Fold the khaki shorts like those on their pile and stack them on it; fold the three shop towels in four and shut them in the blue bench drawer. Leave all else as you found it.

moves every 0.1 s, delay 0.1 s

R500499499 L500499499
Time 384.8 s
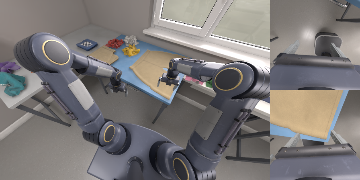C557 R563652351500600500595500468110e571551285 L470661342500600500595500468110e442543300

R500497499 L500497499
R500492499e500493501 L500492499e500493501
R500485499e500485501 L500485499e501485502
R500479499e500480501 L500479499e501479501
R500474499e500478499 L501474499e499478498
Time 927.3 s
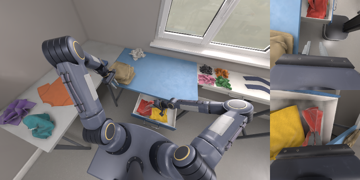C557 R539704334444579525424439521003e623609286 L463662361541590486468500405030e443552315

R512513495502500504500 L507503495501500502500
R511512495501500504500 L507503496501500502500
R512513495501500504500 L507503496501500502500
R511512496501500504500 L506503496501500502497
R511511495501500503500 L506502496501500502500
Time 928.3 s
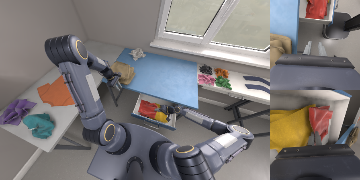C557 R551716329435571528431430518003e634636262 L470665357536593488468500405024e446550315

hold
hold
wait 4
R499499500 L499500500
hold
L499499499
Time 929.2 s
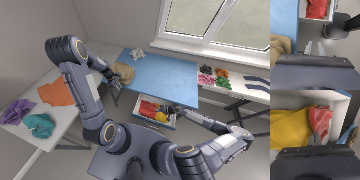C557 R551716330435571528431430518003e634637261 L470665358536593488468500405021e446550315

hold
hold
hold
R502498499
R504497498
R506496498
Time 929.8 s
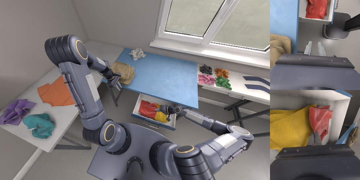C557 R552716330435571528431430518003e634637261 L470665357536593488468500405021e446550315

R506496498
R506497498
R505498497
R505499497
R505500498
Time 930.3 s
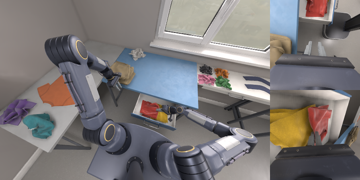C557 R555715329435571528431430518003e635636257 L470665357536593488468500405021e446550315

R506500498
R506500498
R506500498
R505501498
R503500498
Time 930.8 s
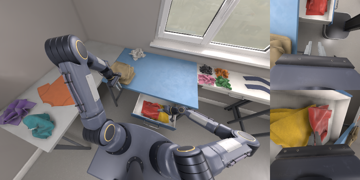C557 R558715328435571528431430518003e636637255 L470665357536593488468500405021e446550315

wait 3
R500500499500500500510
R500500499500500500506
hold
R499499500
hold
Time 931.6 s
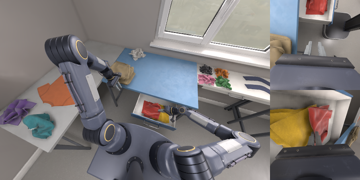C557 R559715327435571528431430518006e636637254 L470665357536593488468500405021e446550315

hold
hold
R500499499
R500499499500500500508
hold
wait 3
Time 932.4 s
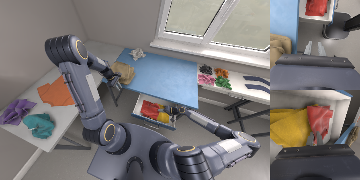C557 R559715328435571528431430519016e636637254 L470665357536593488468500405021e446550315

hold
R500499499500500500508
hold
hold
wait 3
R504498498
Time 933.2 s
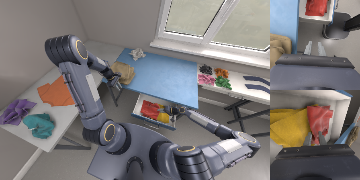C557 R559715328435571527432430519024e636637254 L470665357536593488468500405021e446550315

R509497496
R511496495500500499500
R510495495500500498500
R509493496499500498500
R509492497499500498503
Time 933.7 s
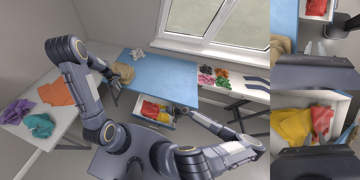C557 R564713326436572527430431519024e638634251 L470665357536593488468500405021e446550315

R507490497499501497500
R506488497498502495504
R505485497496504493500 L499500499
R505482498495506492500
R505480498494507490500e494451520
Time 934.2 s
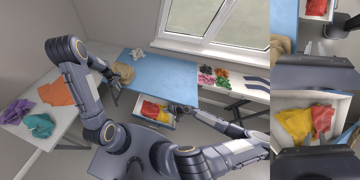C557 R568706325446580526425440527028e638618255 L469665357536593488468500405021e446550315

R504478498493508490505e489448522
R504477498493509490500
R504478498493509491500
R505479497493510492500
R505480497493510493504
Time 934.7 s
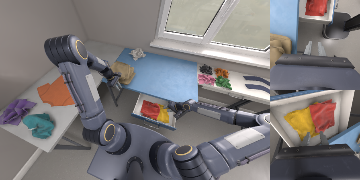C557 R571694324465591523422458546033e630591264 L469665357536593488468500405021e446550315

R505482497493509494500
R505484498494509495500
R506485498494509496500
R506485498494510497503
R506485499495510497500
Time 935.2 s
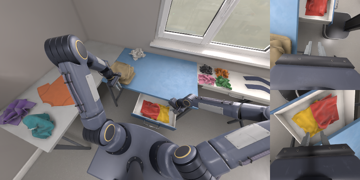C557 R574686323476596517429471564040e624578266 L469665357536593488468500405021e446550315

R506485499495511497500
R507485499494511497500
R508485499494511498504
R507486500494512498500
R507486500494513498500
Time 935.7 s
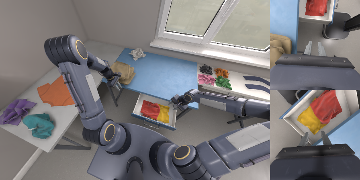C557 R578678323484598511443482580044e620571265 L469665357536593488468500405021e446550315

R507486500494513499500
R508486501495513499504
R508487501495513500500
R509488501495513500500
R509488501495514501500
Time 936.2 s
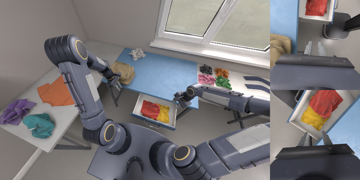C557 R582671324487599504465491593048e617567263 L469665357536593488468500405021e446550315

R508488501496515501503
R509488501496516501500
R509489502496515501500e501498497
R509489502497516502500
R509490502498517502504
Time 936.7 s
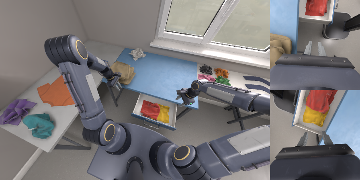C557 R587665325485599501493498600051e616565261 L469665357536593488468500405021e446550315

R510490501498518502500
R509491502498516502500
R506494501499510501500
hold
hold
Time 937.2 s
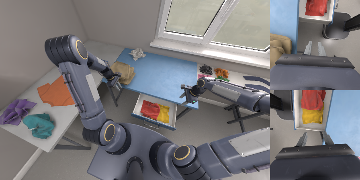C557 R591662326483599502515500599055e615563259 L469665357536593488468500405021e446550315

hold
L518501494502500502503
L536502490504500504505
L543504488504499504500e524494496
L541506488504499504505
L539509489504499504500
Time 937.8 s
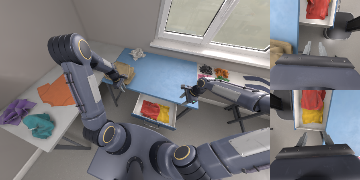C557 R591662326483599502515500599055e615563259 L483667354531595492469503405028e455548313

L538511490504499504500
L536513491504499504500
L535515492504500504504
L532515493504500504500
L532516493504500505500
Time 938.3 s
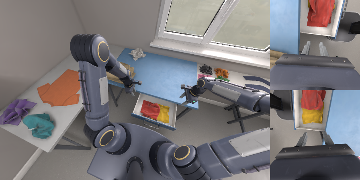C557 R591662326483599502515500599055e615563259 L503674349523597499469507405032e472550315

L530517494504499505500
L530518495504499505500
L528521496504500505500e548516495
L529526496505500505503
L528530497505500506500
